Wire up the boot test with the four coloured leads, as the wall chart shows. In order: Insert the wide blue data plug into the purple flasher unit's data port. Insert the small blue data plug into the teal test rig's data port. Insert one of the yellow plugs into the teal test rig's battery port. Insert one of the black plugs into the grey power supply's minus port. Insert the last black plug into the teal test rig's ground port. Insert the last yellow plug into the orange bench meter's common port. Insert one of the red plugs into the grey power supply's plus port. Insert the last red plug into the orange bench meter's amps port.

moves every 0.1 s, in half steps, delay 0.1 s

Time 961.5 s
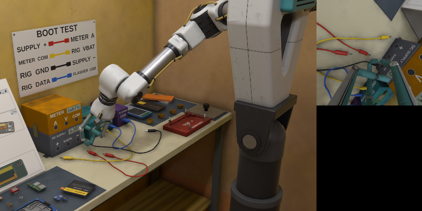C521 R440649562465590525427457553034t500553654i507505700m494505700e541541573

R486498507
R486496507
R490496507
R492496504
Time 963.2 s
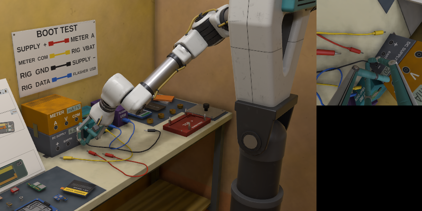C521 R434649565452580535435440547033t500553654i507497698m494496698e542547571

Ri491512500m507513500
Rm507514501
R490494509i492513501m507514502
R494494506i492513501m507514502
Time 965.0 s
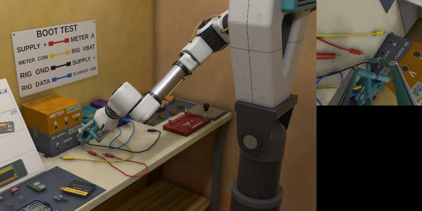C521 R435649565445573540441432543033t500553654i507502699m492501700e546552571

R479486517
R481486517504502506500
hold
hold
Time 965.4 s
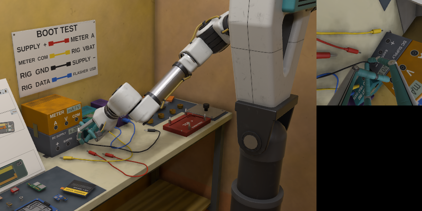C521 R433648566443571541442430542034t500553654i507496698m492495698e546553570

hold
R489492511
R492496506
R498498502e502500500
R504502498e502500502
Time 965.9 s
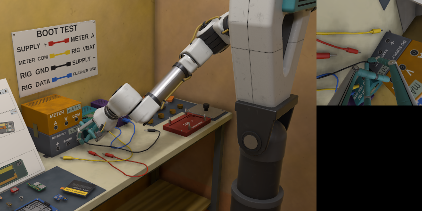C521 R433649566443571541443430542034t500553654i507497698m492495698e546553570

R506504498
R506504496
R504500498502500502500
hold
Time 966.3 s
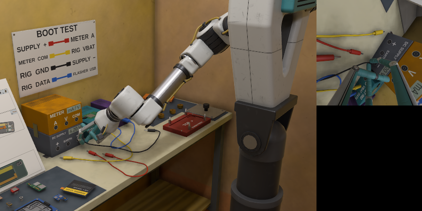C521 R435650565443570542443429542034t500553654i507504700m492503700e546554570

hold
Ri492494495m509496496
Ri490493494m512495494
Ri488491493m514494493
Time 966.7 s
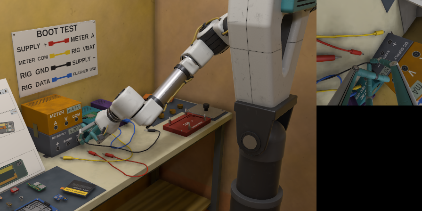C521 R435650565442570542444429541034t500553654i508503700m493503700e547554570

Ri494499497m502502497
Ri495504498m498507499
Ri496508500m494512500
Ri498510502m492514503
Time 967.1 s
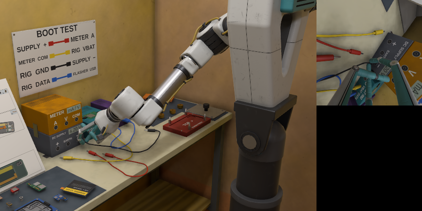C521 R434650565442570542444429541035t500553654i508503698m491504698e547554570

Ri500511503m491512504
Ri501510504m496501504
Ri503508504m502493501
Ri505507504m505490499
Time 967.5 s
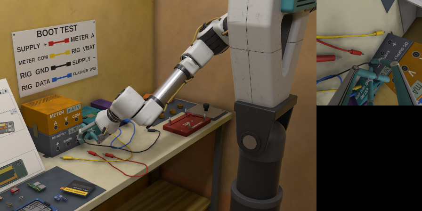C521 R435650565442570542443429541045t500553654i508507701m483515702e547554570

Ri506505502m505493498
Ri506502500
Ri500495497
Ri498495497
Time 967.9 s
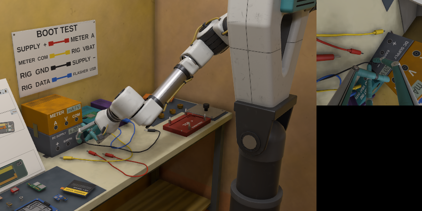C521 R435650566442570542444428541044t500553654i514511703m488506700e547554570

hold
hold
R506488496
R514478493
R534464500500498500500
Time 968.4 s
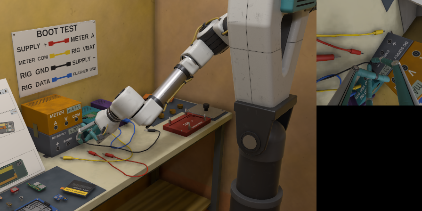C521 R435649565442570542444428541041t500553654i512507700m488506700e547554571

R557456513500496498500
R584462538500490496500e585454556
R601472557500482496500e609446560
R612484568498474494500e627442557
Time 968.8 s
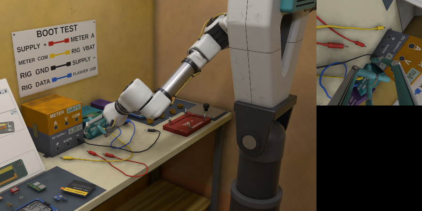C521 R443643568442570541442429540041t500553654i512507700m488506700e555549577

R614486574498470492500e635438551
R614488574498466492500e636436541
R612490574498466492500e630440529
R612494574498466492500e623446518
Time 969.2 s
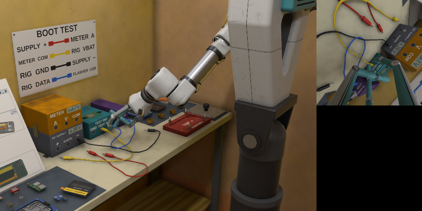C521 R462641580439573530434432530041t500553654i512507700m488506700e577539586

R610496576498466492500e613446510
R610500578498466492500
R608502578495466490500
R600500573495468490500
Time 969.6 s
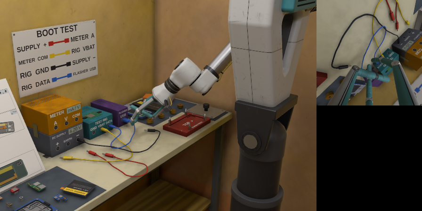C521 R481641592437576517426435517041t500553654i512507700m488506700e597530588

R587498564498470492500
R567498547498476494500
R546498532498482496500
R523496515
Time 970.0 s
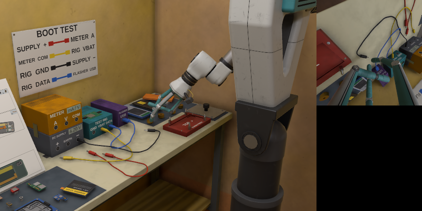C521 R497642603439579504421439504041t500553654i512507700m488506700e607522588

R508496506500496498500
hold
hold
hold
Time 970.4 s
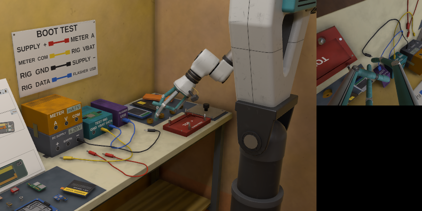C521 R500642605440580501420440501041t500553654i512507700m488506700e607521588

hold
R502502496
R502508494500502500500
R502518492
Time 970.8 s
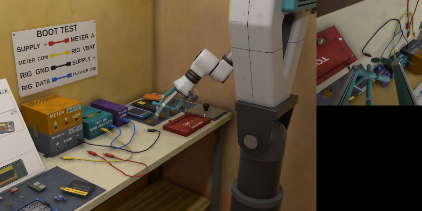C521 R500642605440580501420440501041t500553654i512507700m488506700e607521588

R502526492500504500500
R503538490500504500500
R503544490
R500544492
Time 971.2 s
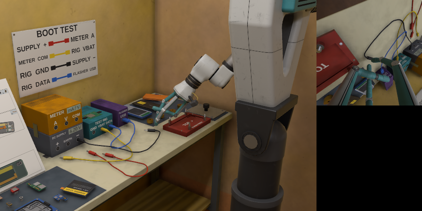C521 R500648604440580502420440503041t500553654i512507700m488506700e607525587

R496538494
R492524496
R490510499
R492500498
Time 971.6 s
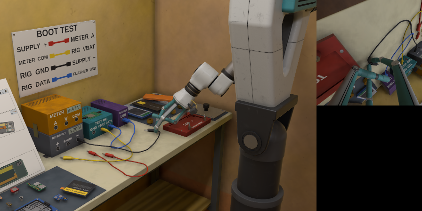C521 R499654604440580502420440503041t500553654i512507700m489506700e606532586

Rm500500499
Rm500501499
hold
Ri500499499
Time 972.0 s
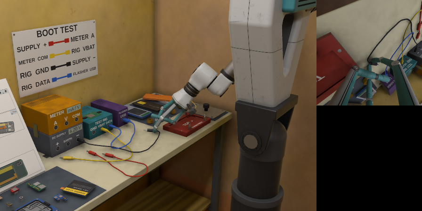C521 R499655604440580502420440503040t500553654i511507700m489507699e606533586

hold
Ri500498499m500500501
hold
R500496498502502500500i501498500
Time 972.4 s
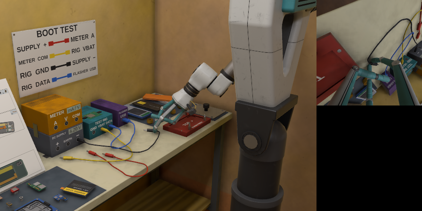C521 R499655604440580502420440503041t500553654i511507699m489507699e605533586

R500494496i501498500m500499500
hold
R500494498500502500500i500499501
Ri500501501
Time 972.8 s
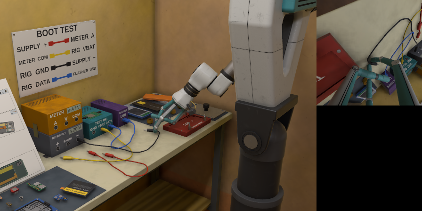C521 R499654604440580503420440503040t500553654i512505699m489506700e606533586

hold
Ri499501500
hold
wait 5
Ri491495498m509495498
